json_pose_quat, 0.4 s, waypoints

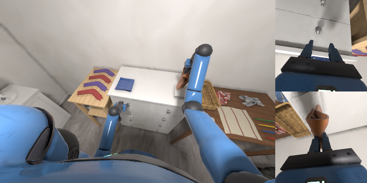R 727 -247 625, 38 -4 -92, 10 99 0, 13. L 495 221 362, 69 0 -73, -1 100 0, 52. Base. Head 11 52. Camera 105 15 1084, 61 12 -78, 20 -98 0
{"right": {"position": [0.727, -0.247, 0.625], "rotation": [0.197, 0.051, 0.979, -0.012], "gripper": 0.013}, "left": {"position": [0.495, 0.221, 0.362], "rotation": [0.369, -0.003, 0.929, 0.001], "gripper": 0.052}, "base": [0.000, 0.000, 0.000], "head": [0.200, 0.900]}

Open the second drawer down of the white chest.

{"right": {"position": [0.726, -0.246, 0.626], "rotation": [0.197, 0.049, 0.979, -0.009], "gripper": 0.007}, "left": {"position": [0.491, 0.207, 0.210], "rotation": [0.342, -0.004, 0.940, 0.000], "gripper": 0.055}}
